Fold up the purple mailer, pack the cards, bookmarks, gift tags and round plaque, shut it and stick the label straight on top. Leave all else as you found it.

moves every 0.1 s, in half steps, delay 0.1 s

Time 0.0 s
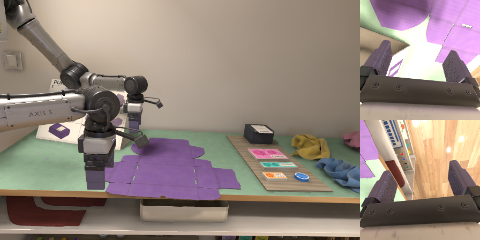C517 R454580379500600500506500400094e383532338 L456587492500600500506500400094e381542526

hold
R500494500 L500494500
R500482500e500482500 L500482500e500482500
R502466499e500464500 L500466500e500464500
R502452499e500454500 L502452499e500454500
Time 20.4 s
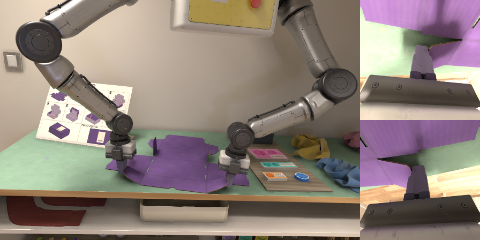C517 R547611431493600501599507489000e621522436 L453611442507600500599493489000e404503413

R444464506502500524500e499504504 L558466493498500476500
R440476507503500516500e478514504 L560478493499500486500
R437488510 L564488492499500494500
R434506508 L566504492e537534489
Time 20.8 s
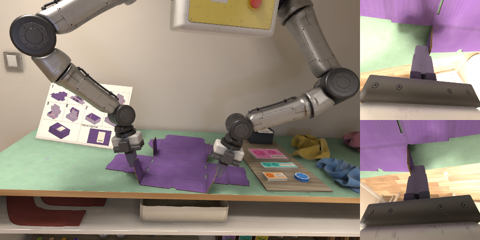C517 R535602432475597503596525489000e620523436 L465603441525597498596475489000e402501413

R434522508 L566522494
R442536507499500494500 L558536495501500506500
R454544504498500488500 L548544495502500512500
R468546504497500484500 L532546496501500516500
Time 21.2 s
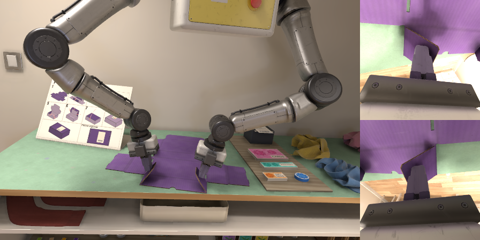C517 R523605434475597504596525489000e607528436 L477605439525597497596475489000e412510410

R480540504497500484500 L518542499501500516500
R492524501498500490500 L508524499502500510500
R500506500 L502504500
R500500500500500502500 L500506500500500500510
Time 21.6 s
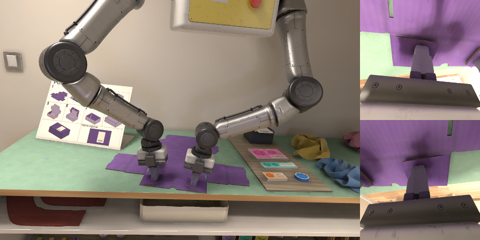C517 R517614434486599502598514489000e596531436 L483613439515599498598485489000e422516408

L500502500500500500505
L500500500
hold
hold
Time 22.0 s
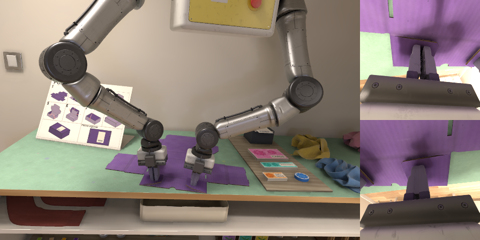C517 R517614434485599502598515489000e596531436 L483614439515599498598485489009e422516408

hold
R512482498500500502500 L490482500500500498500
R524462496501500504500 L476462500499500496500
R541454492501500504500 L458454502499500496500
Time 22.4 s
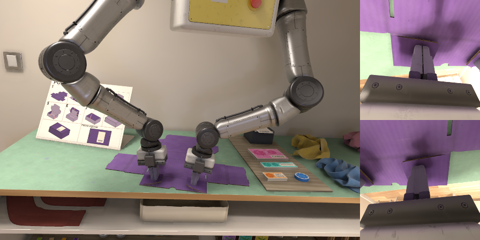C517 R518612434485599502598515489000e598530436 L482613439515599498598485489000e421515408

R556456496 L443458509
R574470503499500492500e567478500 L429470521501500508500
R579486520497502484500e557486512 L428486538503502514500
R564498559499502486500e544500530 L452498572502500512500
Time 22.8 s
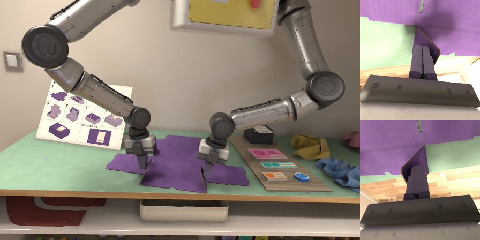C517 R529604434485599502598515489000e611525434 L471604441515599498598485489000e409506409

R542506596501500492500 L483504603501500508500
R532508616 L500506620501500506500
R529508615499500496500 L500508618
R529508613499500496500e519520568 L499508616499500504500
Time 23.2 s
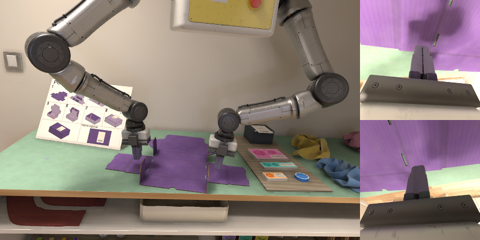C517 R539604448492600501599508488000e619527443 L464604457508600499599492488000e409511418

R527508613499500496500e517518572 L497508616
R529506615499500496500e515516570 L500506618501500504500
R527508613499500496500e512514567 L499506616501500504500
R529508613499500496500e510512567 L499506616501500504500
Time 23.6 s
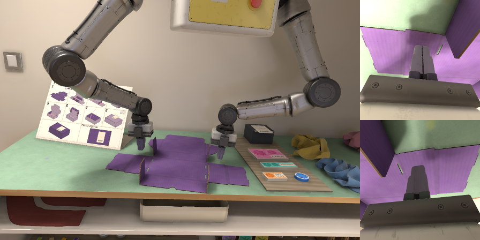C517 R545605472494600501599506488000e623531457 L464606482506600499599494488000e413521432

R529506613499500496500e508508568 L500506618501500504500
R529506613499500496500e507506568 L499508616501500504500
R529508611501500496500e502506567 L499508614501500504500
R524512597501500496500 L498510600501500504500
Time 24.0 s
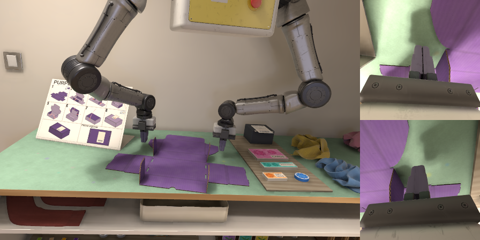C517 R552607499498600500599502488000e625533472 L464608510502600499599498488000e419529450

R521516578499500496500 L499514580501500504500
R513522548 L499522549
R507528525 L501528526
R501532508 L501532508
